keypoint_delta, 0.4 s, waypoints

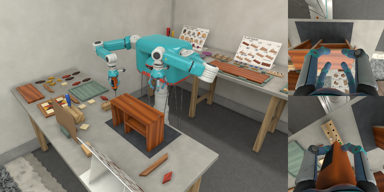R -249 775 1446, 1 100 -2, -47 -1 -88, 35, tips 0 -24 122, 25 0 123, 0 24 122, -23 0 122. L 74 616 1102, -1 100 -1, 100 1 -2, 42, tips 0 27 123, 27 0 123, 0 -28 123, -28 0 123. Base. Camera 967, -1 52 85, 100 2 0

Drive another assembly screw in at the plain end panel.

R453471464492499493505501519t500534476i455500462m500455461r543500463 L499501499496500500505500500t500500499i500500500m500499500r500500500 B500500500
